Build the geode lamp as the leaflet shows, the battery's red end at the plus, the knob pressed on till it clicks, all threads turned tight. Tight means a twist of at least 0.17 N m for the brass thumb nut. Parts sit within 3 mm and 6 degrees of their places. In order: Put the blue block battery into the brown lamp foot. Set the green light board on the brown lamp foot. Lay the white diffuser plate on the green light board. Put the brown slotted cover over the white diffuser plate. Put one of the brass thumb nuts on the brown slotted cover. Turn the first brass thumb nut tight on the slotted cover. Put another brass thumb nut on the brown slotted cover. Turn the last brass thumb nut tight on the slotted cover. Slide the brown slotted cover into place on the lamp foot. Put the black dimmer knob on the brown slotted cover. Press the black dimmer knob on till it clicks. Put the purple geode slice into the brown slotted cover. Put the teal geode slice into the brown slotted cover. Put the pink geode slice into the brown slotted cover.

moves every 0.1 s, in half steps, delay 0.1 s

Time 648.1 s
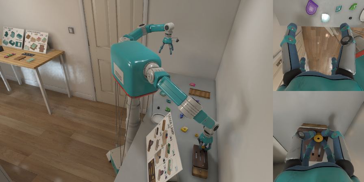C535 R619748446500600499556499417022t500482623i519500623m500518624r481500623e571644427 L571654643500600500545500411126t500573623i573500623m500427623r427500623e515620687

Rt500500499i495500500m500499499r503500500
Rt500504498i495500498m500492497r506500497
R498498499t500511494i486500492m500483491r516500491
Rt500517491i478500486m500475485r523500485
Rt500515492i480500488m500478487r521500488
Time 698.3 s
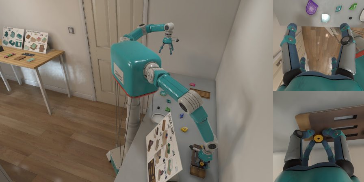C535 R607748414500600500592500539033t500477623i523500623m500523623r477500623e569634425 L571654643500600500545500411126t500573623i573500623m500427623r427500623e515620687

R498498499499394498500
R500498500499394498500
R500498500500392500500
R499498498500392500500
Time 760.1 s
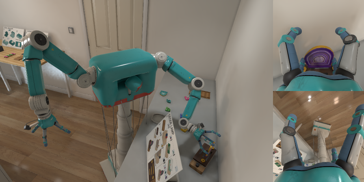C535 R389682412501600500501500600126t500427623i596500609m500572623r405500610e378575460 L623720429573511432453436439119t500561623i561500623m500429620r429500621e607668517

hold
hold
hold
hold
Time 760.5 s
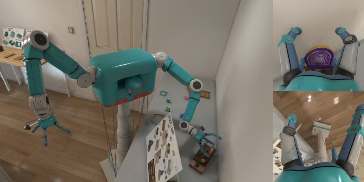C535 R389682412501600500501500600126t500427623i596500609m500572623r405500610e378575460 L624723428573511433452438438119t500561623i561500623m500429620r429500621e606670515

hold
hold
hold
hold
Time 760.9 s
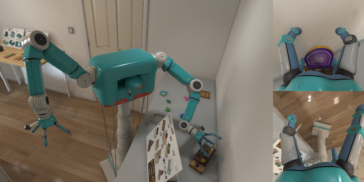C535 R389682412501600500501500600126t500427623i596500609m500572623r405500610e378575460 L624723428573511433452438438119t500561623i561500623m500429620r429500621e606670515

L501498502501500502500
L504498500507500506500
L507498497511500511500
L509500496510498513500
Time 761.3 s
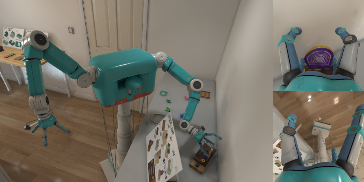C535 R389682412501600500501500600126t500427623i596500609m500572623r405500610e378575460 L624723428573514433453438437119t500561623i561500623m500429620r429500621e606669516

L507502497509498512500
L507504497510498509500
L508504499508498510500
L504506500505500507500
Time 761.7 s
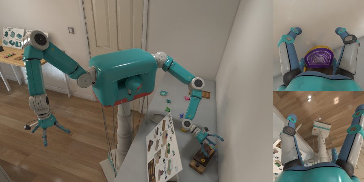C535 R389682412501600500501500600126t500427623i596500609m500572623r405500610e378575460 L626724427572525435460439432119t500561623i561500623m500429620r429500621e608666516

L503506501503500503500
L500506500
L498504501
hold
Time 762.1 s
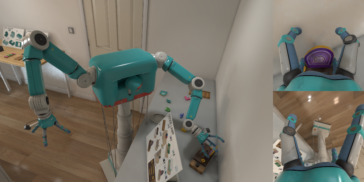C535 R389682412501600500501500600126t500427623i596500609m500572623r405500610e378575460 L627726427571529436462440430119t500561623i561500623m500429620r429500621e608666515

L499500503
L501500502
L500500500
L498500501
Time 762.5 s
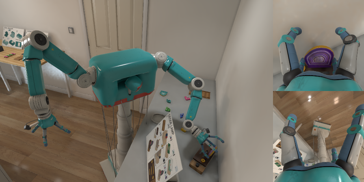C535 R389682412501600500501500600126t500427623i596500609m500572623r405500610e378575460 L627727427571529436462440430119t500561623i561500623m500429620r429500621e607667515

L498500501
L499502503
hold
L499504503
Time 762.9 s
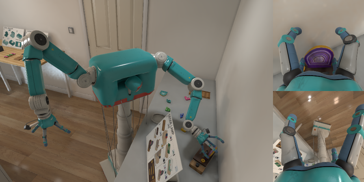C535 R389682412501600500501500600126t500427623i596500609m500572623r405500610e378575460 L627727426571529436462440430119t500561623i561500623m500428620r430500621e607667515

L500498500
L498496501r549500499
hold
hold
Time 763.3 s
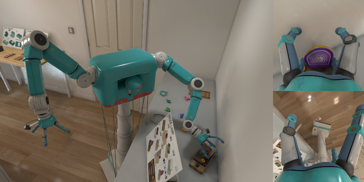C535 R389682412501600500501500600126t500427623i596500609m500572623r405500610e378575460 L627727426571529436462440430120t500561623i561500623m500428620r430500621e607667515

hold
hold
L501498502
L503498501501500502500
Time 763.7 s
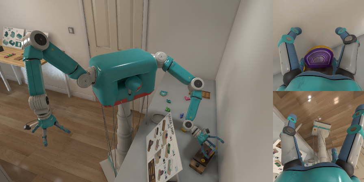C535 R389682412501600500501500600126t500427623i596500609m500572623r405500610e378575460 L627727426571529436462440430120t500561623i561500623m500428620r430500621e607667515

L504498500
L504498499
L504498499
L503498497
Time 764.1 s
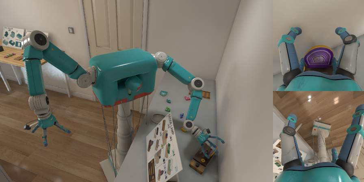C535 R389682412501600500501500600126t500427623i596500609m500572623r405500610e378575460 L628728426571530436462440430120t500561623i561500623m500428620r430500621e607667515

L503498497
L502498495
L501498497499500498500
L496498501495502493500
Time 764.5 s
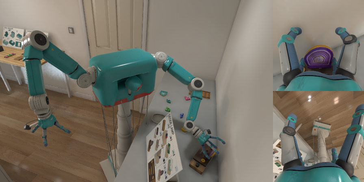C535 R389682412501600500501500600126t500427623i596500609m500572623r405500610e378575460 L628728425571530436462440429120t500561623i561500623m500428620r430500621e607667515

L492498507492502490500
L488498509490500491500
L490496508490500491500
L490496508492502490500
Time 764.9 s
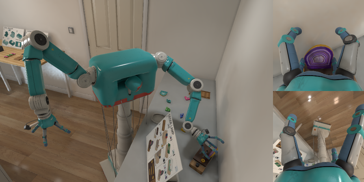C535 R389682412501600500501500600126t500427623i596500609m500572623r405500610e378575460 L627728426572523435459439433120t500561623i561500623m500428620r430500621e606669515

L490498508492502490500
L490500508490502491500
L490498508489500489500
L490498508489500489500
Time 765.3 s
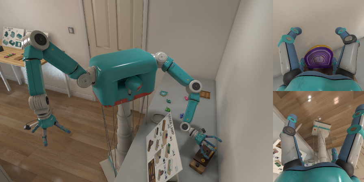C535 R389682412501600500501500600126t500427623i596500609m500572623r405500610e378575460 L625728428572514432453437437120t500561623i561500623m500428620r430500621e604672516

L490500508492502490500
L491500505
L493500505497500499500
L495500504
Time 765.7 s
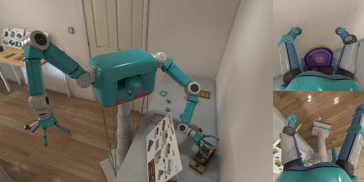C535 R389682412501600500501500600126t500427623i596500609m500572623r405500610e378575460 L623728429573505431449437441120t500561623i561500623m500428620r430500621e603675516

L494502502
L497502503498500501500
L500502504497500503500
L502504506496500506500
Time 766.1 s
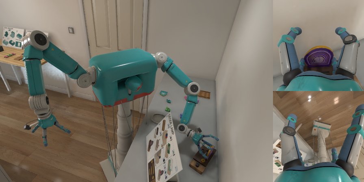C535 R389682412501600500501500600126t500427623i596500609m500572623r405500610e378575460 L623729430573505432449437442120t500561623i561500623m500428620r430500621e602676516

L507502506495500508500
L508502505493500509500
L508502505493500509500
L504500505
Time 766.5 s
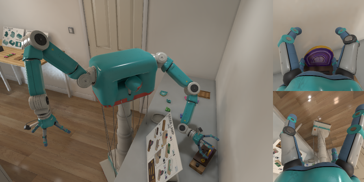C535 R389682412501600500501500600126t500427623i596500609m500572623r405500610e378575460 L624730431572506431453432444120t500561623i561500623m500428620r430500621e603676517

L501498504499500503500
hold
hold
Lt500502500i505500500m500548503r546500502
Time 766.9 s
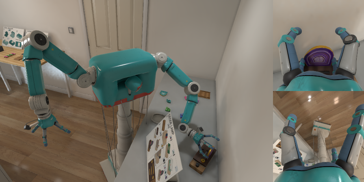C535 R389682412501600500501500600126t500427623i596500609m500572623r405500610e378575460 L625730431572507431454430445120t500561623i561500623m500428620r430500621e603676518

L501498502t500513499i513500499m500540508r537500507
Lt500518495i519500495m500529508r527500507
Lt500515495m500527507r526500507
Lm500525506r525500506
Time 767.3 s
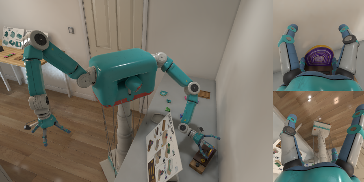C535 R389682412501600500501500600126t500427623i596500609m500572623r405500610e378575460 L625730431572507431454430445126t500573622i573500622m500428623r428500623e603676518

Lm500524506r523500506
Lm500522505r521500505
Lm500520505r519500505
Lm500518505r517500505
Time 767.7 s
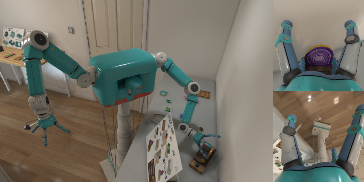C535 R389682412501600500501500600126t500427623i596500609m500572623r405500610e378575460 L625730431572507431454430445126t500581618i581500618m500428623r428500623e603676518

Lm500516504r515500504
Lm500514504r513500504
Lm500512503r512500503
Lm500510503r510500503
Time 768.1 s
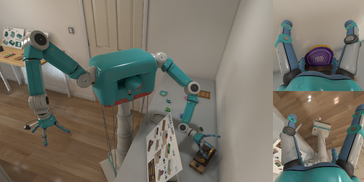C535 R389682412501600500501500600126t500427623i596500609m500572623r405500610e378575460 L625730431572507431454430445126t500581618i581500618m500428623r427500623e603676518

Lm500509502r508500502
Lm500507502r506500502
Lm500505501r505500501
Lm500504501r503500501
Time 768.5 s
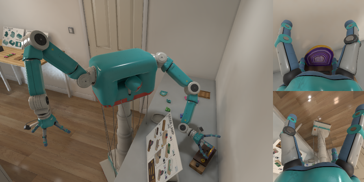C535 R389682412501600500501500600126t500427623i596500609m500572623r405500610e378575460 L625730431572507431454430445126t500581618i581500618m500427622r427500622e603676518

Lm500502501r502500500
Lm500501501r501500500
Lm500499500r499500499
Lm500499499r498500499
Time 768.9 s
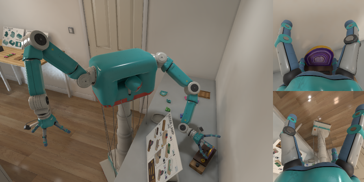C535 R389682412501600500501500600126t500427623i596500609m500572623r405500610e378575460 L625730431572507431454430445126t500581618i581500618m500426621r426500621e603676518

Lm500498499r497500499
Lm500497499r496500499
Lm500496499r496500499
Lm500496498r497500498
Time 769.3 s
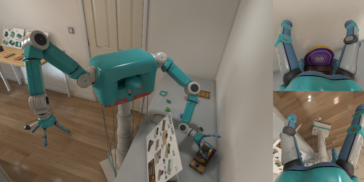C535 R389682412501600500501500600126t500427623i596500609m500572623r405500610e378575460 L625731431572507431455430445126t500581618i581500618m500423620r422500620e603676518

Lr498500499
hold
Lm500499499
hold
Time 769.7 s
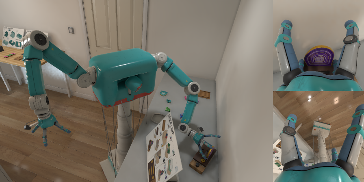C535 R389682412501600500501500600126t500427623i596500609m500572623r405500610e378575460 L625731431572507431454430445126t500581618i581500618m500420619r419500618e603676518

hold
L491494510
L477492524t500498501i499500501r503500501
L462488540501500502500t500495503i490500505m500509505r506500503
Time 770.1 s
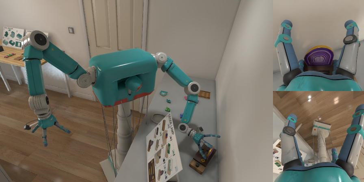C535 R389682412501600500501500600126t500427623i596500609m500572623r405500610e378575460 L624730432572507431454430445126t500581618i581500618m500419618r419500618e603676519

L451484556503502503500t500490505m500510505
L457480571511506511500t500497502i495500503
L472476582519512521500t500499501i497500502m500502502r503500502e552444563
L492478580523518525500t500500501i498500501m500502501r503500502
